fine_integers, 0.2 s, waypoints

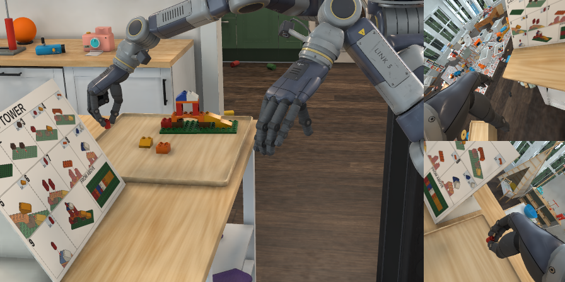R 651 -189 123, 1 -1 -100, 99 12 0, 5, tips 15 36 123, 25 59 126, 6 53 124, -9 41 57, -21 40 53. L 368 345 231, 1 0 -100, -91 -42 -1, 96, tips 15 12 123, 21 -106 124, 4 -106 125, -13 -107 122, -28 -104 102. Base. Camera 714 1312 617, -20 -91 -36, -97 23 -4
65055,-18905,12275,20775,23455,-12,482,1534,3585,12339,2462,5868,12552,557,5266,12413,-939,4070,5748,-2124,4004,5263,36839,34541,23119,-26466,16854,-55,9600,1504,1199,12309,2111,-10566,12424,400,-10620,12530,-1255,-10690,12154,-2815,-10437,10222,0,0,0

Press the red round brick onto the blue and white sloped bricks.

60527,-22555,14294,20653,23693,-69,0,1689,5231,11734,2160,4663,12050,580,4645,12056,-991,4124,5684,-2093,4013,5256,36879,34523,23140,-26463,16849,-46,9600,1502,1198,12309,2112,-10566,12424,400,-10619,12530,-1257,-10690,12154,-2817,-10436,10223,3,1,0
